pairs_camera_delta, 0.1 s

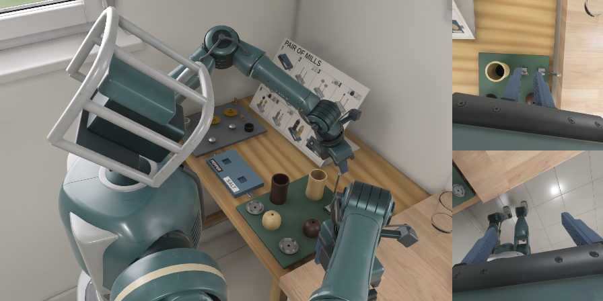R 193 235 728, -1 75 66, 32 63 -71, 110. L 312 40 1145, 38 59 71, 35 63 -70, 22. Base. Camera 977, 2 -75 -66

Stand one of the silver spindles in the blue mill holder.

R: position x=+0 y=+0 z=+0 | L: position x=+0 y=+1 z=+1 rotation rx=+0.0 ry=+0.1 rz=+0.1 | base forward=+0 left=+0 turn_left=+0.0
